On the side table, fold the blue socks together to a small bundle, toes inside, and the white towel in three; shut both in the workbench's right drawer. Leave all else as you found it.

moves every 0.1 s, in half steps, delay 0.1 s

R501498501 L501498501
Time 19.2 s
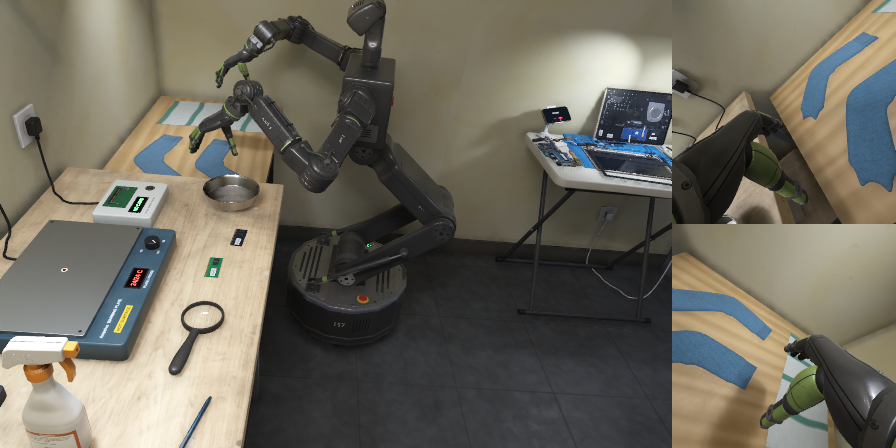C534 R423663700500600500401500512096t515488623i521606624m504606625r487607622l472604602e471626770 L425676597500600500599500489096t515512623i521394624m504394625r487393622l472396602e503666557

R501494501 L501494501
R504484502e499486499 L503482503e500486500
R504468502e500470500 L503466503e501468499
R501454501e500458500 L501454501e500458500
R501446501e500454497 L501446501e496458501
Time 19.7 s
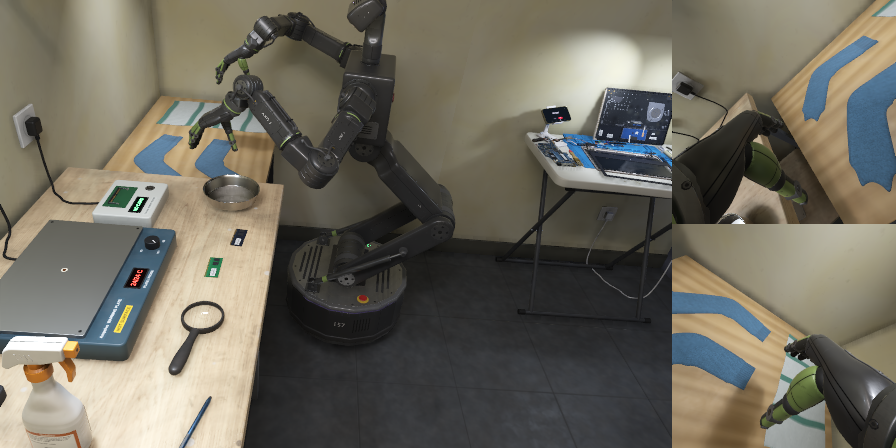C534 R423657700500600500401500512096t515488623i521606624m504606625r487607622l472604602e471621770 L425670597500600500599500489096t515512623i521394624m504394625r487393622l472396602e502660557

R501446501e500452497 L501446501e496456501
R503454503e500456500 L503454503e500458500
R503456503e500458500 L503456503e500458500
R503456503e499458499 L503454503e500458500
R501456501e499456499 L503454500e500456500
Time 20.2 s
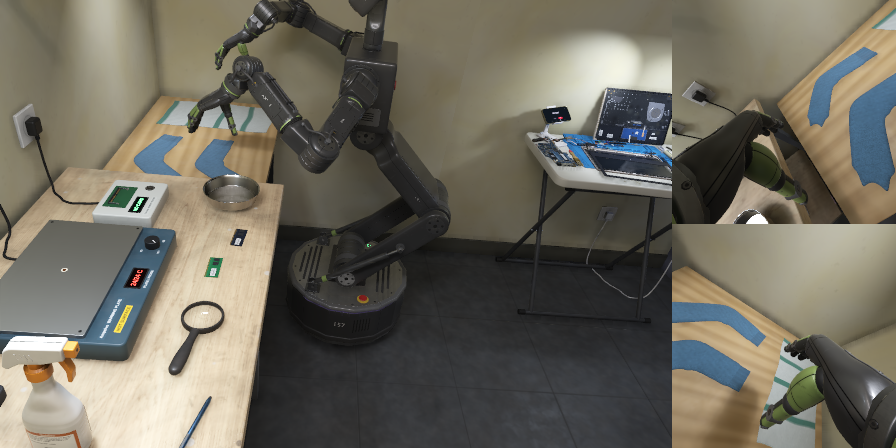C534 R423644700500600500401500512096t515488623i521606624m504606625r487607622l472604602e472609770 L425657597500600500599500489096t515512623i521394624m504394625r487393622l472396602e502649558

R503456500e499456499 L501454501e501456499
R504456502e499458499 L501454501e501456499
R503456503e499458499 L503456503e500458500
R503462503e500460500 L504462502e504460499
R503474503e497470500 L503474503e507466499
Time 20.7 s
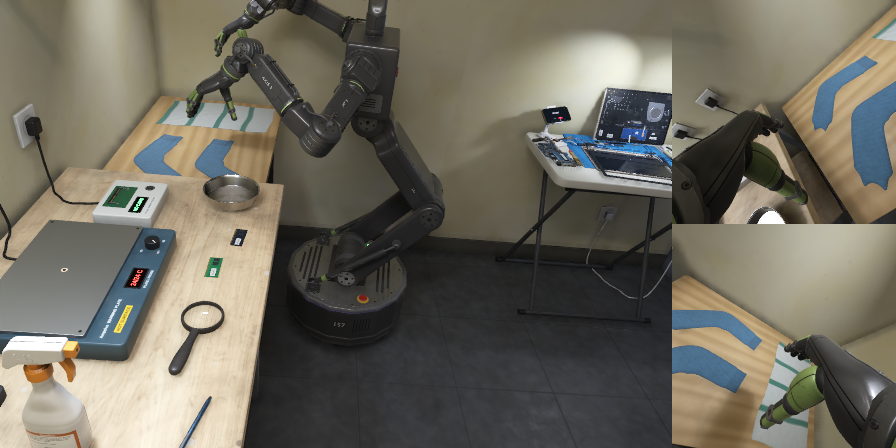C534 R423633700500600500401500512096t515488623i521606624m504606625r487607622l472604602e472597770 L425646597500600500599500489096t515512623i521394624m504394625r487393622l472396602e502637557

Re499486501 L503486503
hold
hold
L503496500
hold
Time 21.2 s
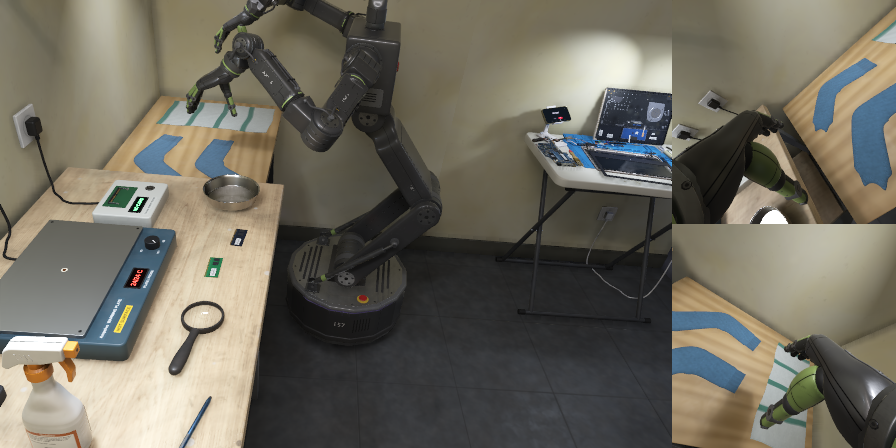C534 R423632700500600500401500512096t515488623i521606624m504606625r487607622l472604602e471595770 L425645597500600500599500489096t515512623i521394624m504394625r487393622l472396602e503635557

B500501502
B501505512
B502513530
B503520547
B503524555
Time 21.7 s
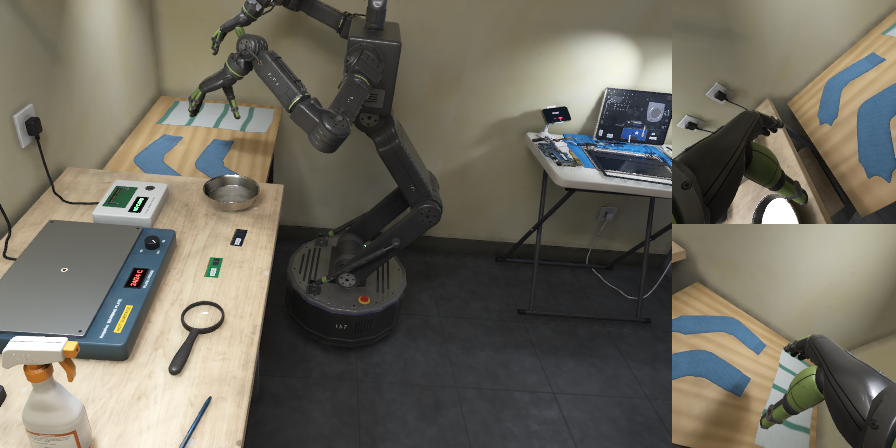C534 R420632687500600499400500504096t515488623i521606624m504606625r487607622l472604602e463595759 L431645584500600499600500497096t515512623i521394624m504394625r487393622l472396602e512635550

B503523553
B503519543
B502511526
hold
hold
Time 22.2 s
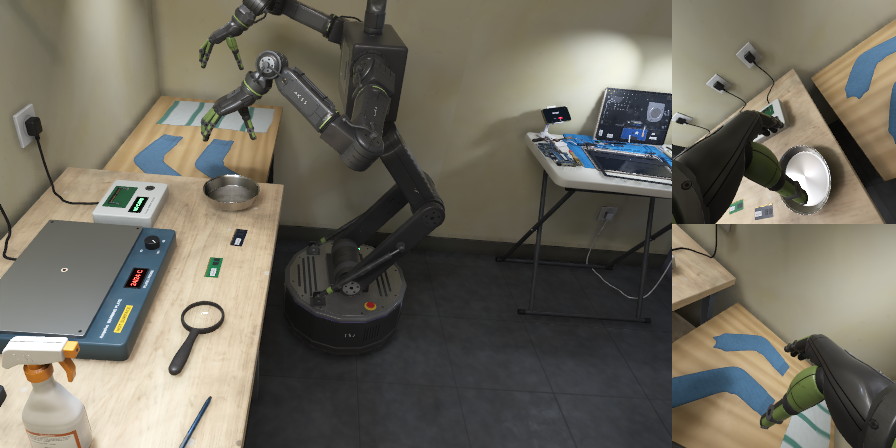C534 R420632661500600500400500491096t515488623i521606624m504606625r487607622l472604602e453595741 L443646560500600500599500510096t515512623i521394624m504394625r487393622l472396602e527635538

hold
hold
hold
hold
hold
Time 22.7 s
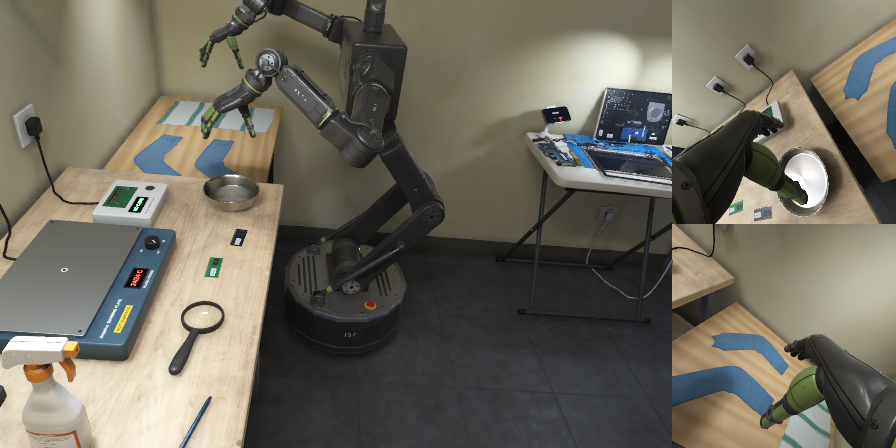C534 R419632662500600500400500491096t515488623i521606624m504606625r487607622l472604602e453595740 L442645561500600500600500510096t515512623i521394624m504394625r487393622l472396602e527635539

hold
hold
hold
Rt500511501i500489501m500488500r500488500l500491504 L476522527500498500500t500489501i500511501m500512500r500512500l500509504
L453546555500496503500
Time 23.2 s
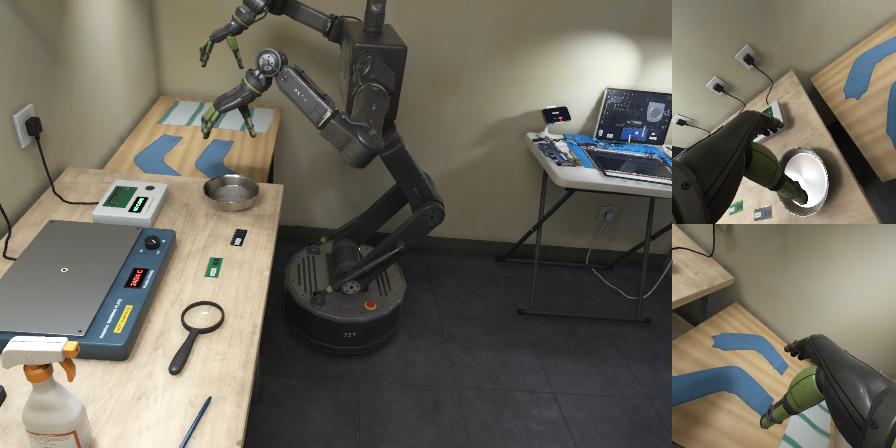C534 R420632662500600500400500491096t515490624i521603625m504604625r488604622l472603603e453595741 L441647563500600500599500511096t515510624i521397625m504396625r487396622l472397603e525637540

Rt500513501i500487501m500488500r500489500l500493504 L439556570500496503500t500487501i500513501m500512500r500512500l500507504
Rt500512500i500489500m500488500r500489500l501493503 L439554570500496503500t500488500i500511500m500512500r500512500l501507503
Rt500512501i500494501m500497500r500494500 L442554567500496503500t500488501i500506501m500503500r500506500
Rt500504500i500498500m500497500l501493502 L445554567498494504500t500496500i500502500m500503500r500503500l501507502
Rt500506500i500498500m500498500r500497500l500496501 L442554567t500494500i500502500m500502500r500502500l500504501
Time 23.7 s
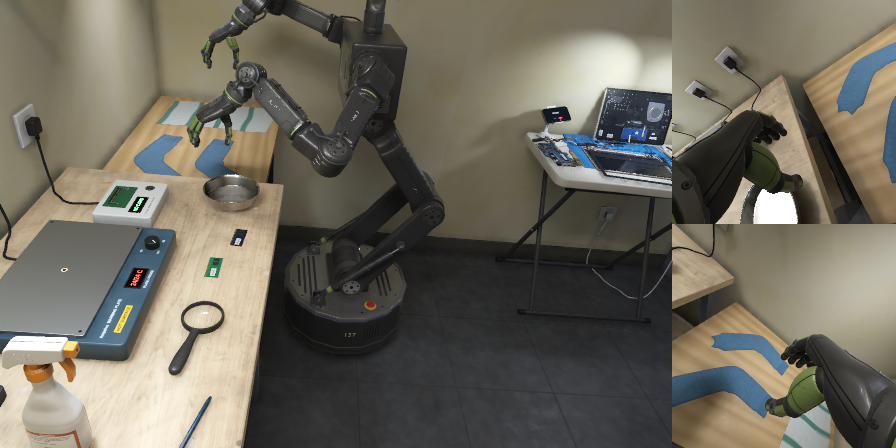C534 R419632662500600500400500491065t515509625i521588626m504590625r488589622l473590609e453595741 L424663581498600500599502515065t515491625i521412626m504410625r488412622l473410609e507650550

Rt501523497i500488499m500492499 L442552567500496503500t501477497i500512499m500508499
Rt500499500i500498500m500497500 L442554567500494503500t500501500i500502500m500503500
Rt500494500m500499500 L442556567t500506500
Ri500505500 L442554567500496503500i500495500
L442554567498496504500
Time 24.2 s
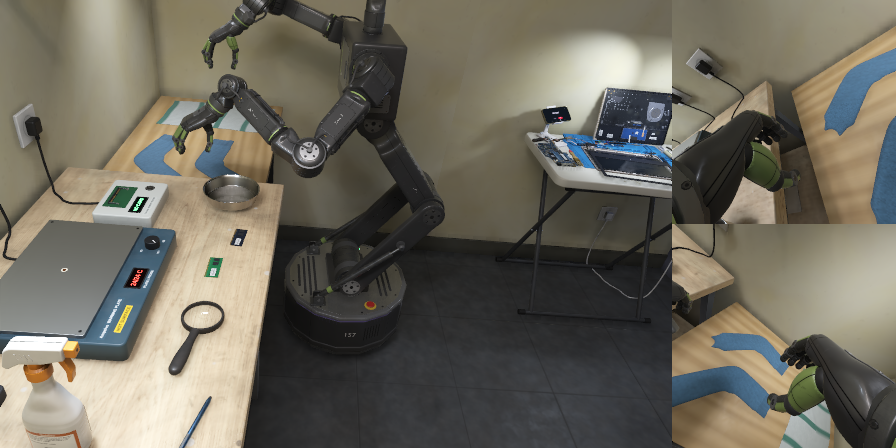C534 R419632662500600500400500491060t515510625i521585626m504585625r488586622l473588609e453595740 L408679599497600499598503519060t515490625i521415626m504415625r488414622l473412609e493659565

L442554567498494504500
L442554567
L441554566500496503500
L442556564500494503500
L442556564500494503500
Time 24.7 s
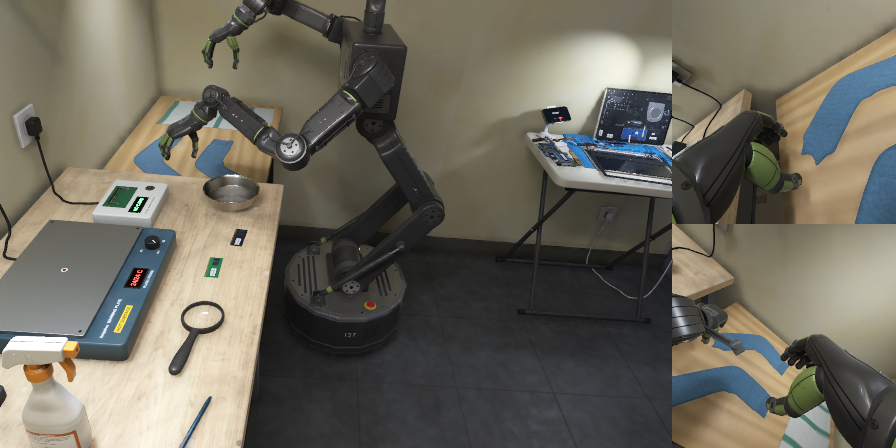C534 R419632662500600500400500491062t515509625i521585626m504585625r488586622l473588609e453595740 L391694616495600498597505523062t515491625i521415626m504415625r488414622l473412609e482664584

L447550560500496506500
L467530538
L491508514
L501498499
hold
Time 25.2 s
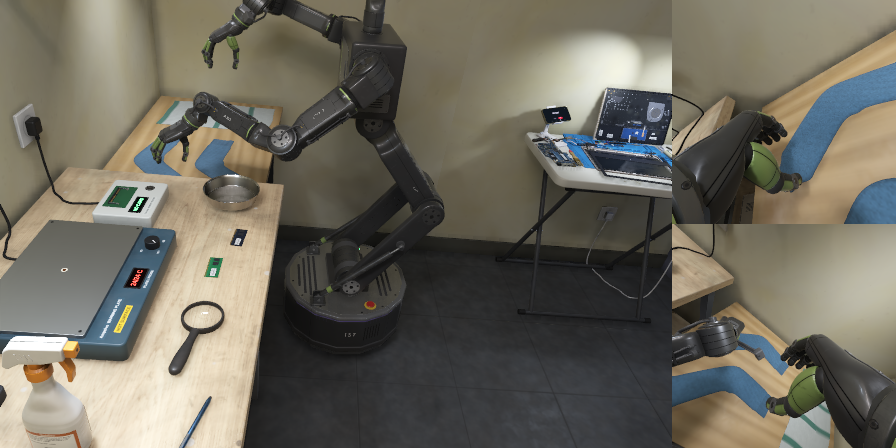C534 R419632662500600500400500491062t515509625i521585626m504585625r488586622l473588609e453595740 L384702625493600498597507525062t515491625i521415626m504415625r488414622l473412609e477664594

hold
hold
hold
R504496502 L501496499
hold
hold
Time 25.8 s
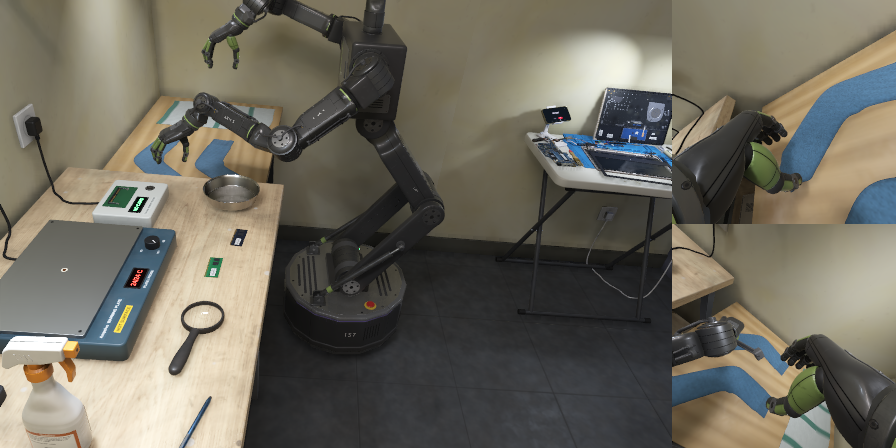C534 R420632662500600500400500491062t515509625i521585626m504585625r488586622l473588609e453595740 L384702625493600498597507525062t515491625i521415626m504415625r488414622l473412609e477664594

L503496500
hold
R503500500
R504502496497500497500
R509508489490502490500
R514512479482504484500e497510500
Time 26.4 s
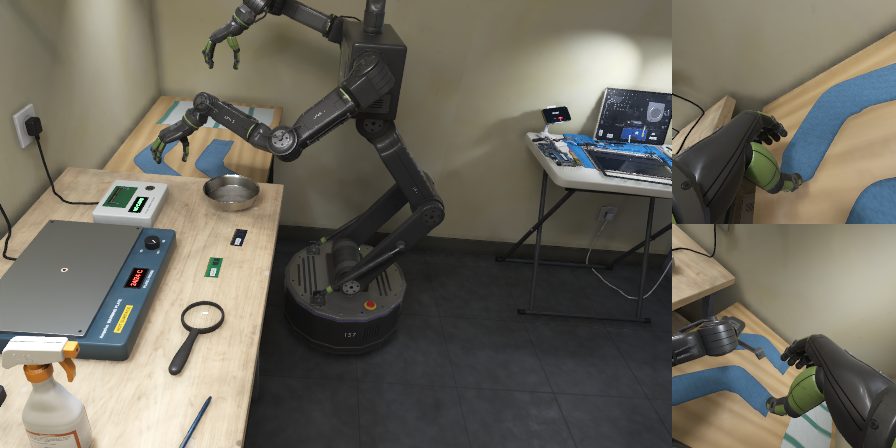C534 R420633661503600497400503492062t515509625i521585626m504585625r488586622l473588609e452596740 L384701624493600498597507525062t515491625i521415626m504415625r488414622l473412609e478664594

R520518471477506478500e497512500
R526520460470510471500e496518501
R532520452462514462500e493526498
R536514445455518454500e494530505
R536506442451522447500e493536501
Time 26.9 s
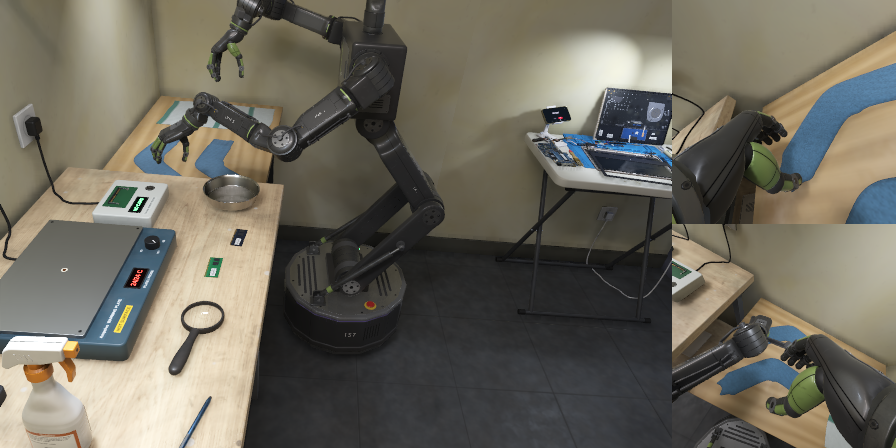C534 R428638648530589465405531497062t515509625i521585626m504585625r488586622l473588609e451601741 L384701624493600498597507525062t515491625i521415626m504415625r488414622l473412609e477664594

R535496435446528438500e494540505
R529482432443534430500e494542503
R519468436441540421500e494542500
R504452439441544413500e496548501
R482442448441550404500e497552503 Le500498503
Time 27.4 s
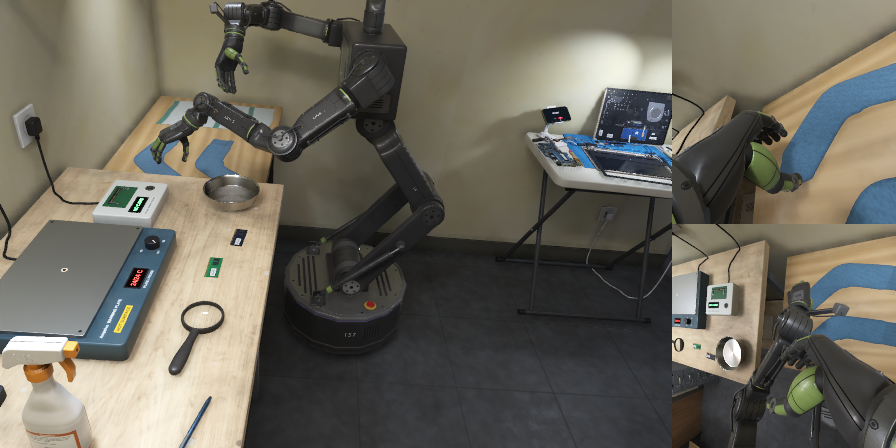C534 R434629629551526418444583492062t515509625i521585626m504585625r488586622l473588609e450612741 L384701624493600498597507525062t515491625i521415626m504415625r488414622l473412609e478664594

R456436459440554394500e499552501
R426440479442558390500e501554504
R400450498444560383500e503556503
R375470518442560376500e506558503 L501496501500498500500
R355498541441560372500e508562503
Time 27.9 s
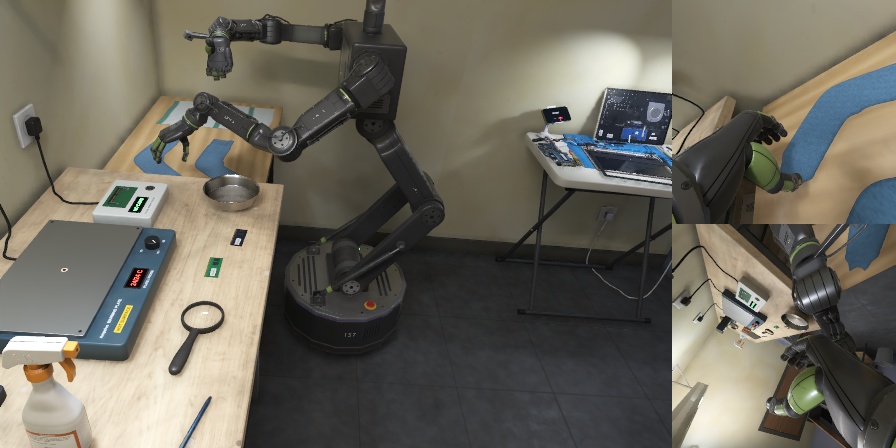C534 R409613624483452414527582449062t515509625i521585626m504585625r488586622l473588609e450626742 L384701625493600498597507525062t515491625i521415626m504415625r488414622l473412609e477664594

R345530562443560370500e511562503
R347558579445560373500e511552503
R354578592445560379500e510540502
R366594602446562386500
R385610609449562392500
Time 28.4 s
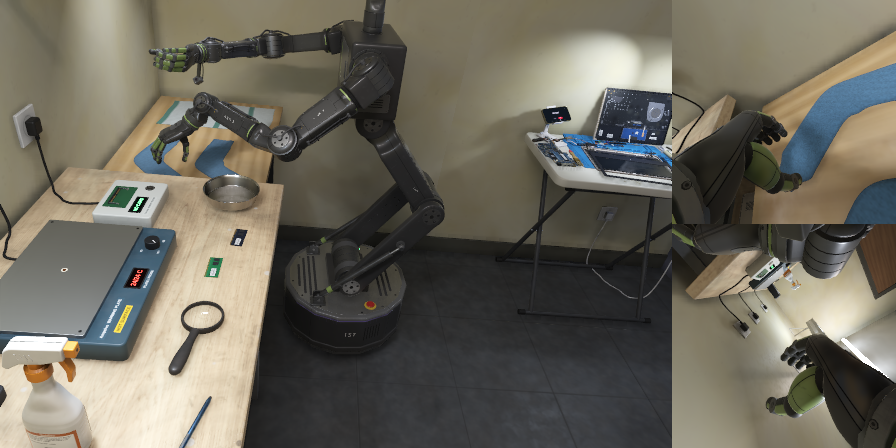C534 R365631648405492469531495405062t515509625i521585626m504585625r488586622l473588609e453637743 L384702625493600498596507525062t515491625i521415626m504415625r488414622l473412609e477665594

R412620608452562398500
R439626605453560405500
R464632602454560409500
R487628591458558416500
R504618581462556424500e504514496
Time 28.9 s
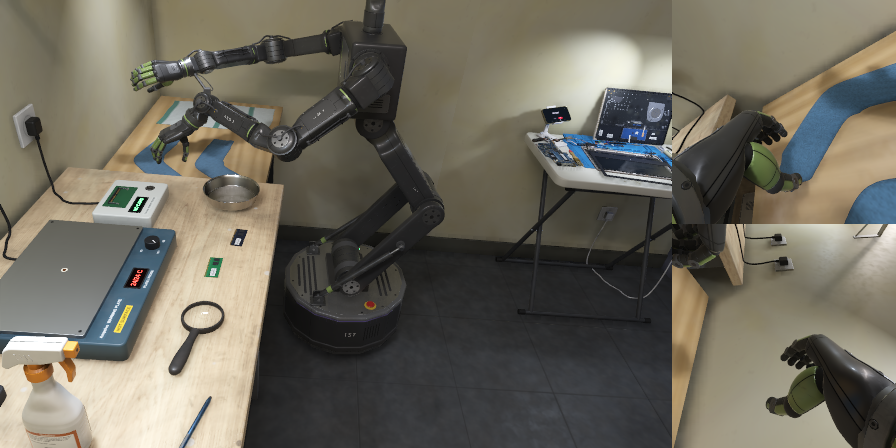C534 R351669678427568506454458422062t515509625i521585626m504585625r488586622l473588609e454642744 L384701625493600498596507525062t515491625i521415626m504415625r488414622l473412609e477665594

R520606569467552432500e502510496
R529592558471548439500e502508496
R534576545474542448500e502506496
R535564535478536455500e502506496
R533550527484530463500e500504494
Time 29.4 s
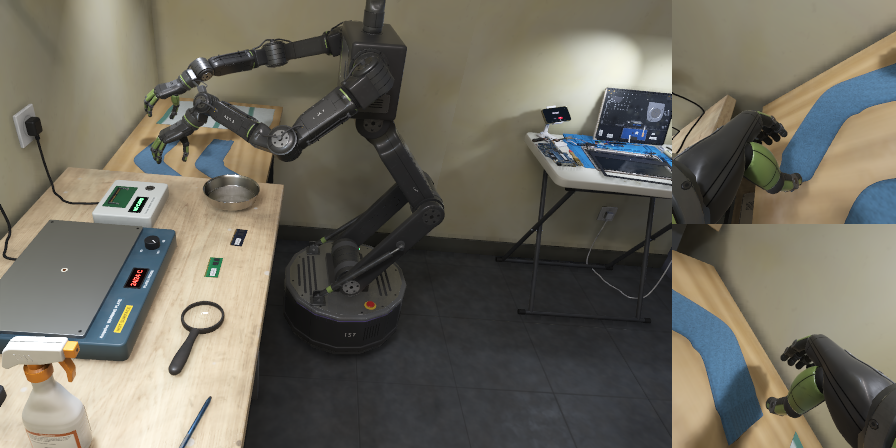C534 R360695692476597503410479461062t515509625i521585626m504585625r488586622l473588609e455644744 L384701625493600498596507525062t515491625i521415626m504415625r488414622l473412609e477664594

R529538520488524470500e499504493
R522524512492516480500
R514512506495510488500
R508504503
hold
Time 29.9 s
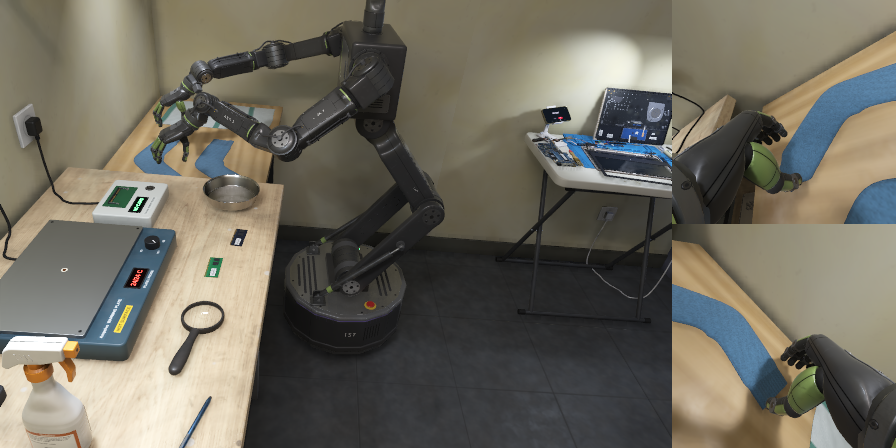C534 R365702695493600498403493475062t515509625i521585626m504585625r488586622l473588609e456645744 L384701625493600498596507525062t515491625i521415626m504415625r488414622l473412609e477665594

hold
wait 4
R504496499
hold
hold
R507542502 L506542500
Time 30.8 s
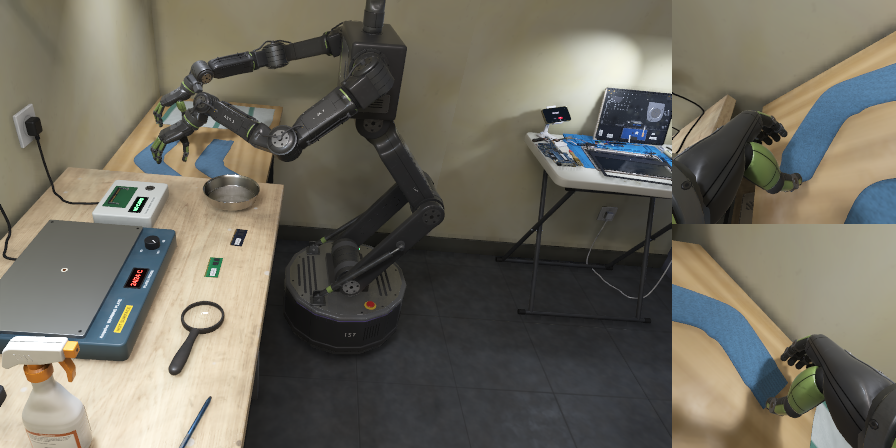C534 R365702695493600498403493475062t515509625i521585626m504585625r488586622l473588609e456645744 L384701625493600498596507525062t515491625i521415626m504415625r488414622l473412609e477665594

R510582502 L508582503500502500500
R508582500 L508582503e511518512
R504550499500502500500 L501550501
R504522499 L501522499
R507518502
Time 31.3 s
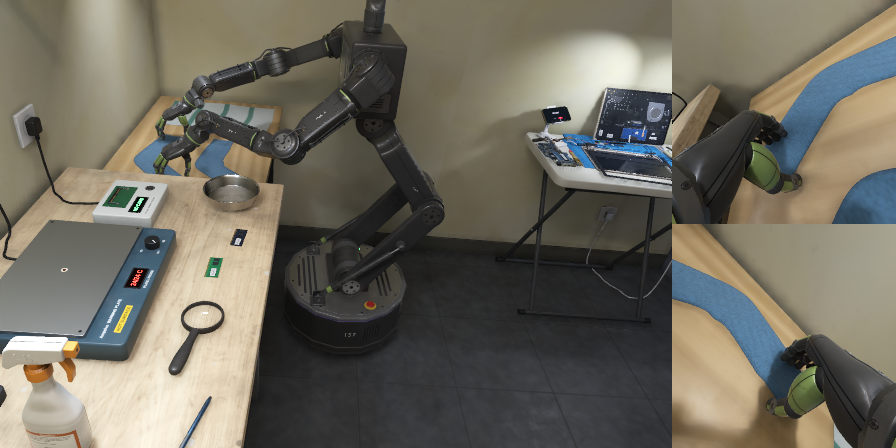C534 R366715695493600498403493476062t514508624i521585626m504585625r488586622l473588609e457651739 L384716625493600498597507524062t515491624i521415626m504415625r488414622l473412609e480668597

L503510500
hold
hold
R504512502t502500500 L503508500
R504508502t502506500i500496500m500495500r500495500l500494500 L503506500t500495500i500504500m500505500r500505500l500506500
R504506502t501506500
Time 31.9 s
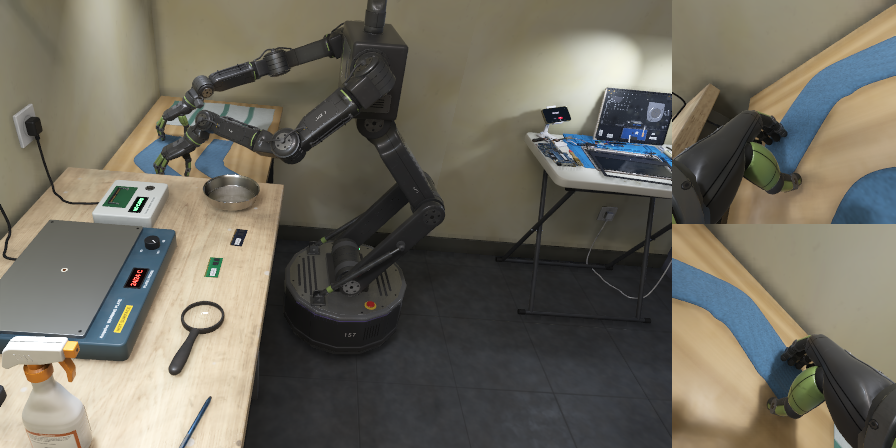C534 R366715695494600498403494476061t514509624i521585626m504585625r488586622l473588609e457651739 L384716625494600498597506524062t514492624i521415626m504415625r488414622l473412609e479668597

Ri500496500m500495500r500495500 Li500504500m500505500r500505500l500505500
Ri500496500m500495500r500495500l500495500 Li500504500m500505500r500505500l500505500
Rt501505500i500495500m500495500r500495500l500495500 Lt501495500i500505500m500505500r500505500l500505500
Rt501506500i500495500m500495500r500495500l500495500 Lt501495500i500505500m500505500r500505500l500505500
Rt501501500i500494500m500495500r500495500l500495500 Lt501499500i500506500m500505500r500505500l500505500
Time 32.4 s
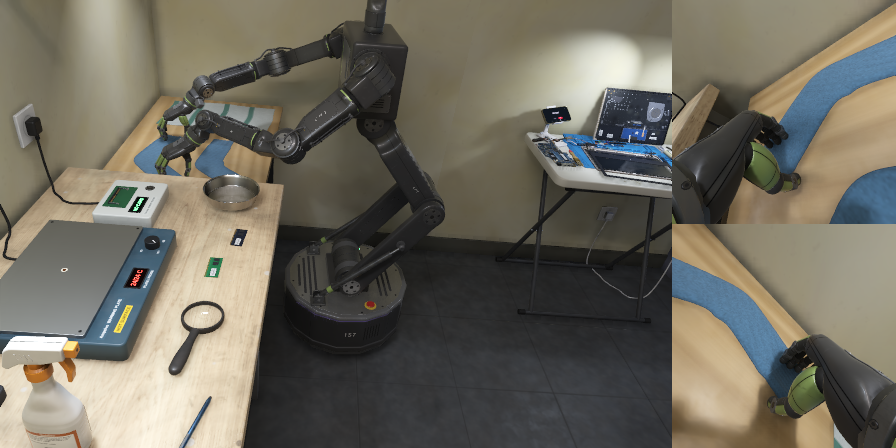C534 R367715695494600498403494476052t514510624i521578626m504577625r488577622l473578609e457651739 L385716626494600498597506524053t514490624i521422626m504423625r488422622l473422609e480668597

Ri500494500m500495500r500495500l500495500 Li500506500m500505500r500505500l500505500
Ri500494500m500495500r500495500l500495500 Li500506500m500505500r500505500l500505500
Ri500494500m500495500r500495500l500495500 Lt501499500i500506500m500505500r500505500l500505500
Ri500494500m500495500r500495500l500495500 Li500506500m500505500r500505500l500505500
Ri500494500m500495500r500494500l500495500 Li500506500m500505500r500505500l500505500
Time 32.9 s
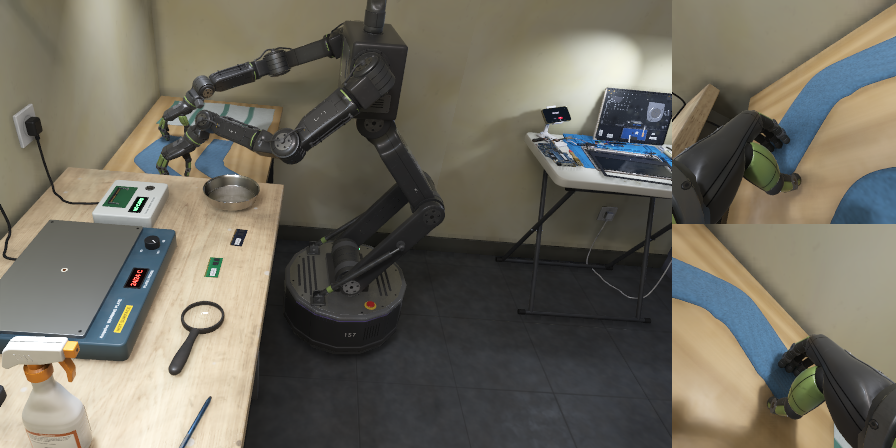C534 R366715695494600498403494476045t514509624i521569626m504569625r488570622l472570609e457651739 L384716625494600498597506524046t514491624i521431626m504431625r488430622l472430609e480668597

Ri500493500m500495500r500494500l500495500 Li500506500m500505500r500505500l500505500
Ri500493500m500495500r500494500l500495500 Li500507500m500505500r500505500l500505500
Ri500493500m500495500r500494500l500495500 Li500507500m500505500r500505500l500505500
Ri500493499m500495500r500494500l500495500 Li500507500m500505500r500505500l500505500
Ri500493499m500495500r500494500l500495500 Li500507500m500505500r500505500l500505500
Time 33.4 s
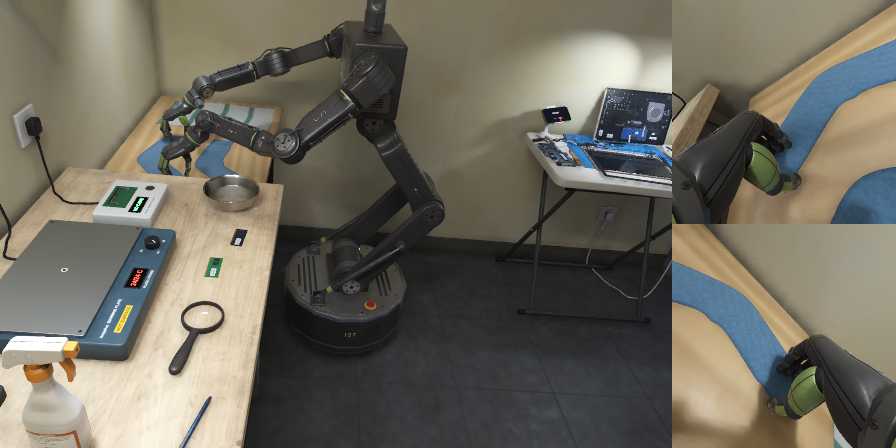C534 R366715695494600498403494476036t514510624i521559626m504561625r488561622l472563609e457651739 L384716625494600498597507524037t514491624i521441626m504438626r488438622l472437609e480668597

Ri500493500m500495500r500494500l500495500 Li500507499m500505499r500505500l500505500
Ri500495500m500495500r500494500l500495500 Li500508499m500505500r500506500l500505500
Ri500494499m500495500r500494500l500495500 Li500507499m500505500r500506500l500505500
Ri500494499m500495500r500494500l500495500 Li500506498m500504500r500506500l500505500
Rm500495500r500495499l501495500 Li500504499m500505500r500506500l501506500
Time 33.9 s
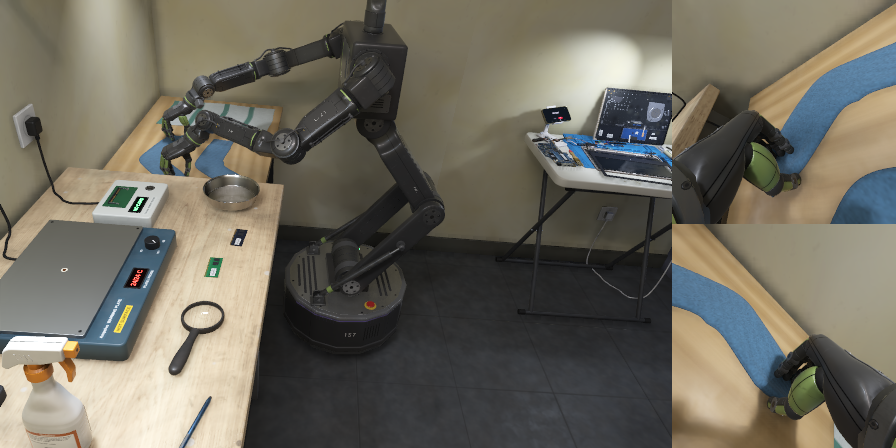C534 R366715695494600498403494476027t514510624i521550625m504554625r488551622l472555609e457651739 L384716625494600498597507524028t514491624i521451625m504446625r488446622l472445609e480668597

Rm500495500l501495500 Lm500505500r500506500l501505500
Rt501507501m500497500 Lm500505500
Rt502527497i499492497m500496498r500499500 Lt501483499i499502499m500502499
Rt504545489i498484492m501492495 Lt503464493i498511495m500506496
Rt506555478i497479487m501487492 Lt505448484i497520490m501510494
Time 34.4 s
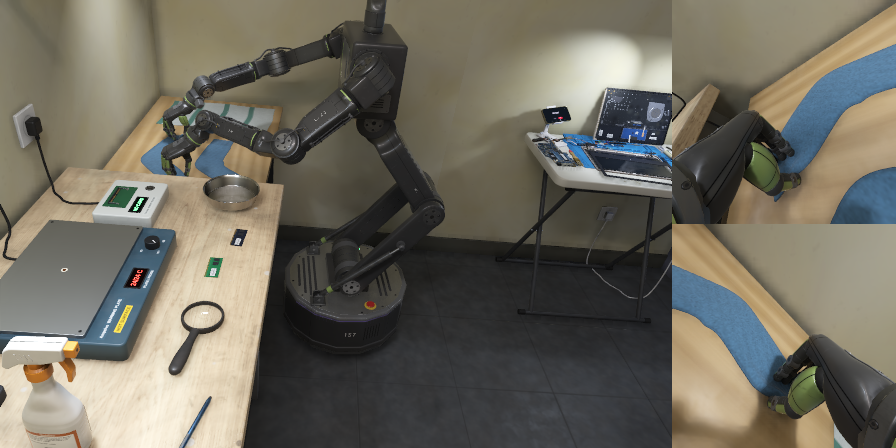C534 R367715695494600498403494476007t515522624i520541622m504547624r488547621l473549609e457651739 L385716625494600498597507524017t514485624i521455624m504452625r488453622l473451609e480668597

Rt505543479m501488494 Lt506454480i497520488m501512494
Rt505542479 Lt505461481m502511495
Rt505542479 Lm502509496
Rt505543479 Lt506461480m501509495
Rt505543478i497480488 Lt506461479
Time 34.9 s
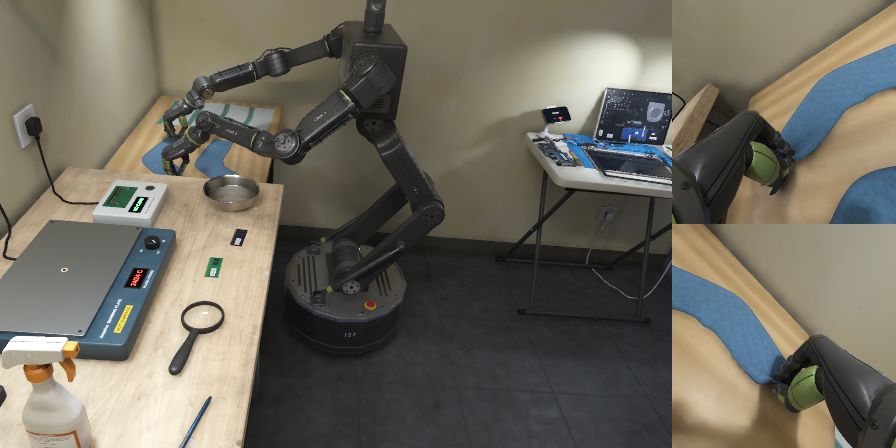C534 R366716695493600498403493476000t516529623i521543623m504544624r488547621l473549609e457651740 L384717625493600498597507524000t515467622i521454624m504457623r488453622l473451609e480668597

R503498500 L503496497
R506472497502500496500t505543478 L507470496502500496500
R509440495502500493500 L512440495502500493500
R510418493502500493500e487460518 L516420496503500492500i496524486
R514424495503500492500t505543478e487460512 L517424495502500490500
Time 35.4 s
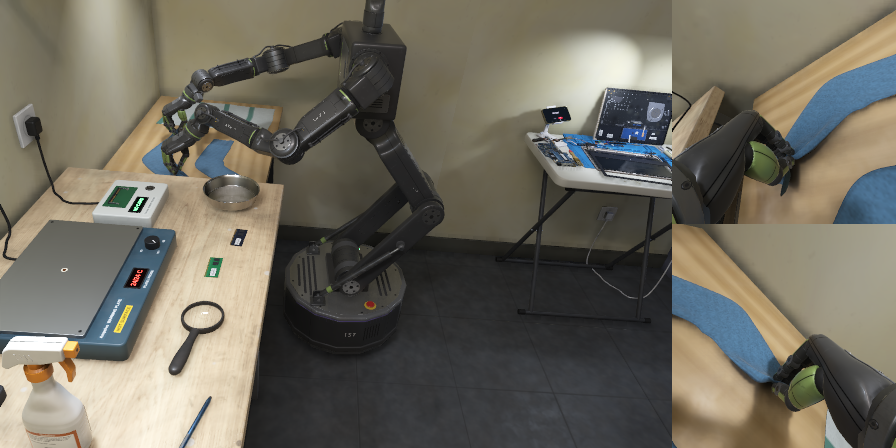C534 R368706694497600499403497476000t516530623i521544623m504545624r488547621l473549609e456647743 L386707625498600499597502525000t515465622i521454624m505457624r488453622l473451609e479666594

R509450497 L511450498
L504482499t505462479
R503498500 L501498499
hold
hold
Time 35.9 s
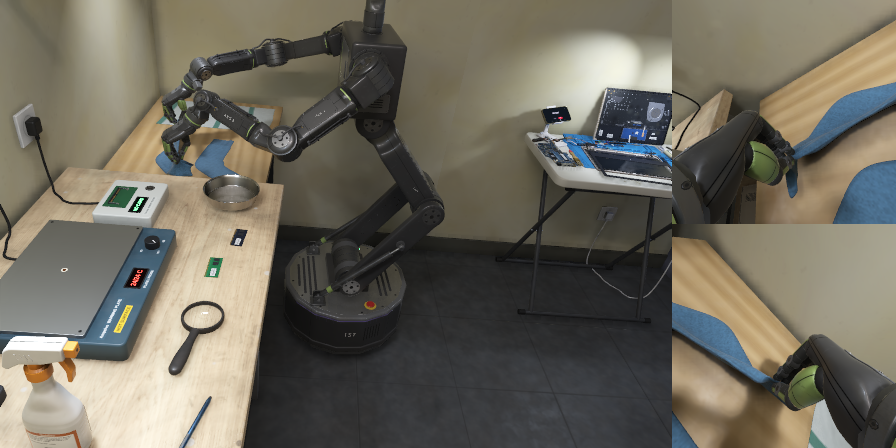C534 R369700694500600500403500476000t516530623i521544624m504545624r488547621l473549609e455643744 L388701624500600500597500525000t516465622i521454624m505457624r488453622l473451609e478664593

hold
hold
hold
hold
hold
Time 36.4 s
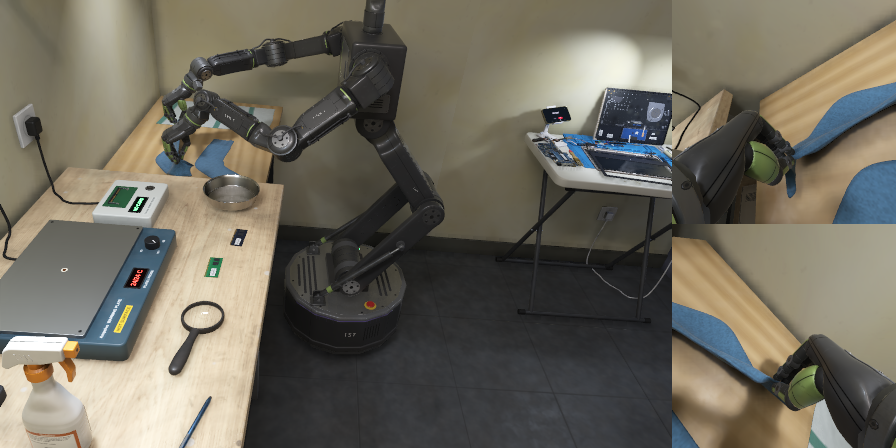C534 R369700694500600500403500476000t516530623i521544624m504545624r488547621l473549609e455643744 L388701624500600500597500525000t516465622i521454624m505457624r488453622l473451609e478664593

hold
hold
hold
hold
hold
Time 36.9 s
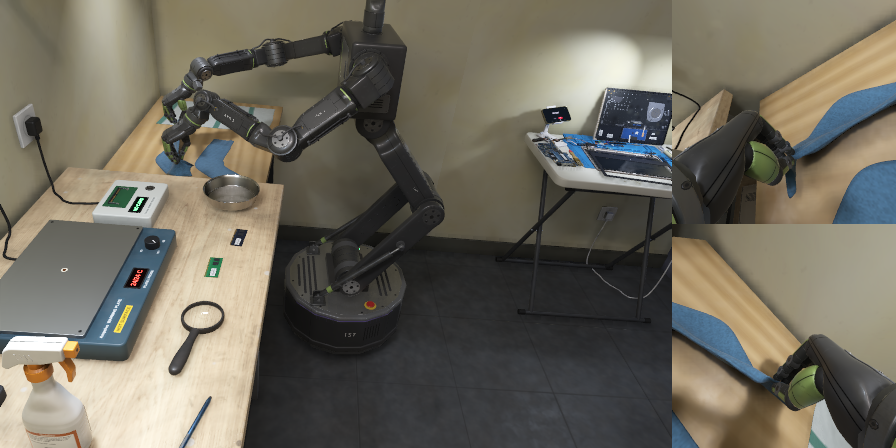C534 R369700694500600500403500476000t516530623i521544624m504545624r488547621l473549609e455643744 L388701624500600500597500525000t516465622i521454624m505457624r488453622l473451609e478664593

R517462492497496514500 L523462492497496514500
R533428483490494528500 L543428487492494529500
R545420480489494535500 L557422485490494536500
R545436478489494535500 L560438485490494534500
R545464475490492534500 L562464481490492534500e547520457
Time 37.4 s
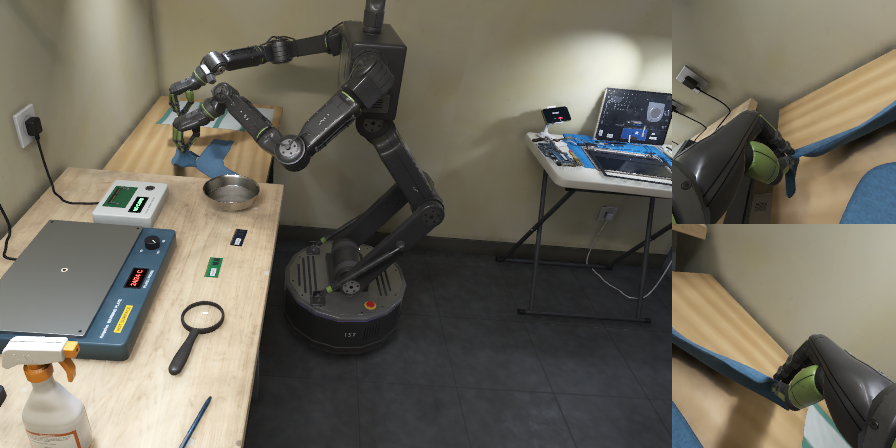C534 R376686690477597493407476472000t516530623i521545624m504545625r488547621l473549609e461645758 L397686621477597493593524528000t515465622i521454624m505457624r488453622l473451609e486668583

R546490473489492532500 L563490480489492532500e557524458
R548524478490492528500 L563524483490492528500e565532467
R547548486492494521500 L561548490493494522500e567534479
R547566498495496507500 L554566502497496508500e554530491
R545568510502498493500 L546568512502500493500
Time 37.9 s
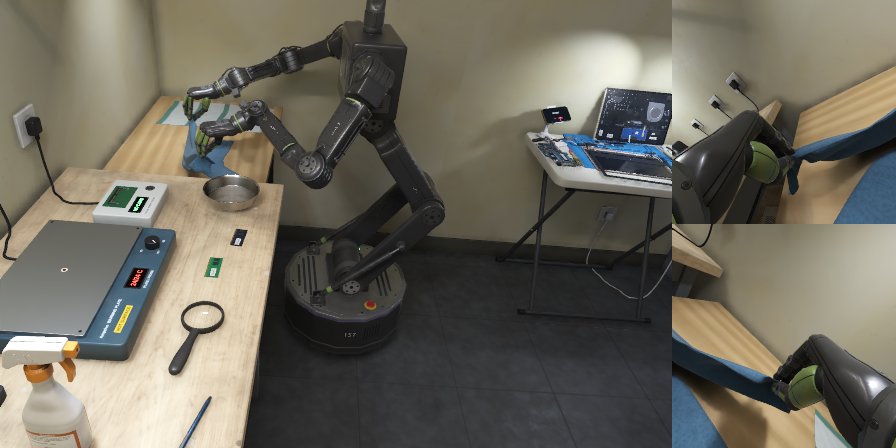C534 R387692685458589484416455470000t516531623i521545624m504545625r488547621l473549609e471657764 L412693618457589484584546531000t515465622i521454624m505457624r488453622l473451609e502676575

R550566519506500480500 L549564517508500479500
R557556521510500472500e505490517 L557554521511500471500
R557546521512500469500 L559544522511500468500
R554538520514500468500 L556540519511500468500
R552536518513500467500 L552536518511500468500
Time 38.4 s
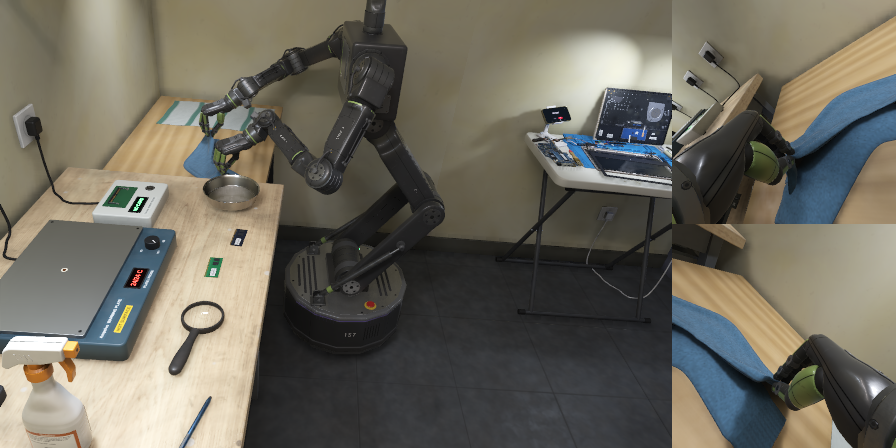C534 R402708691480598493408479467000t516531623i521545624m504545625r488547621l473549609e473656768 L427708623480598493592521534000t515464622i521454624m505457624r488453622l473451609e508680577

R546532517511500468500t505542479 L546534514511502468500t505464480i496523486
R528518510508500479500t503533486i498489493m501497496r499506501l498506501 L528518510508502479500t504473488i498513493m500500498r499494500l498494501
R511504503t500510497i500509501m500512500r499517501l498513501 L511506503t501495499i499493500m499484501r499486501l498486501
Rt499492501i500519501m500523501r500521501l499521501 Lt500512502i500478501m499471504r500478500l499480500
Rt499488501i500522501r500514500l501519499 Lt500517503i500479501m500476502r500484500l501481499
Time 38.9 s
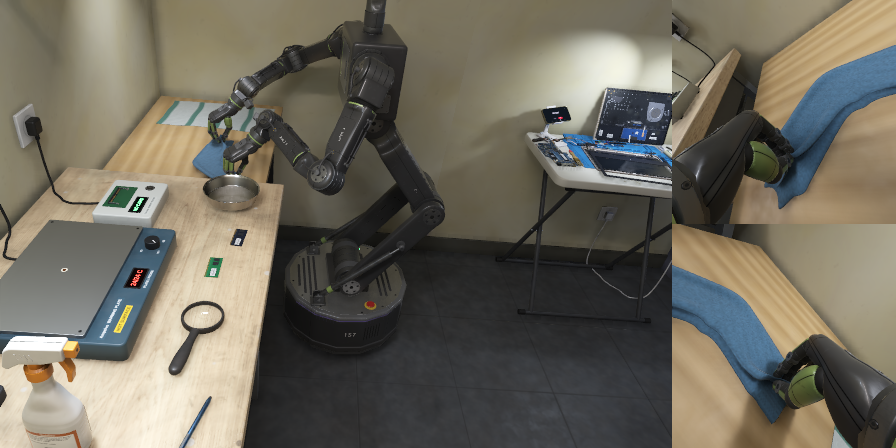C534 R409713693495600498406495466005t516535622i522554625m504557625r487561622l471561610e472654768 L434713626495600498594505534004t515462622i521445625m504443625r487440623l471439610e509681578

Rt499485502i499521500m500517500r501510499l501511499 Lt500519503i500480500m500485500r501491499
Rt500493501i499511500m500507500r501506499l501505499 Lt500508501i500492500m500496499r500494499
Rt500498500i499503500m500502500 Lt500501500i500498500
Rt500501500r500502500 Lr500497500
hold
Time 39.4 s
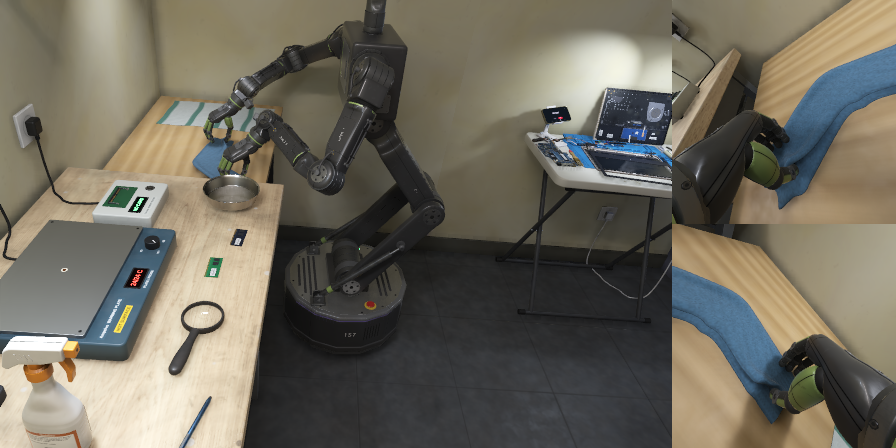C534 R409712693495600498406495466035t515522624i521572625m504571625r488572621l472573609e472654768 L434713626495600498594505534035t515478624i521428626m504428626r487428621l472426609e509681578

R506498500 L504496502i500501500
R527494508 L525494509e506500497
R546488517 L548488516e514504498
R550470519 L552470518e510504499
R540452517t500494500i500506500m500506500r500506500l500507500 L542452513t500505500i500495500m500495500r500495500l500494500e499500501
